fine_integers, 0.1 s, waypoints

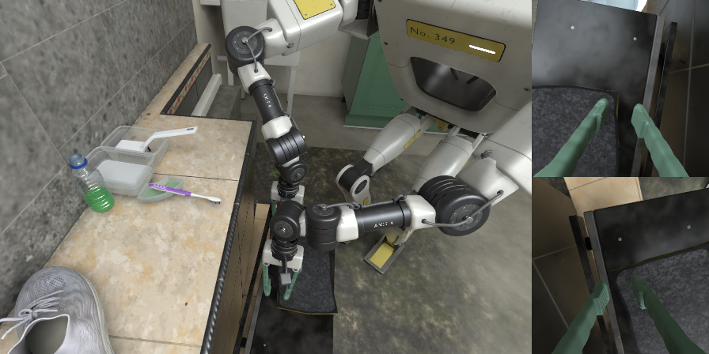R 505 -147 447, 0 0 -100, -62 79 0, 36. L 684 19 446, 20 16 -97, 62 -78 0, 36. Camera 933 228 1200, -48 -53 -70, -77 64 3
50543,-14730,44706,-10267,29672,15,3573,68399,1920,44605,-28637,-9970,-3767,3630

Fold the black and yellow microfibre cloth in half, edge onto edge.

50685,-14778,44490,-10599,29601,83,3573,68410,2258,44439,-28574,-10204,-3743,3630
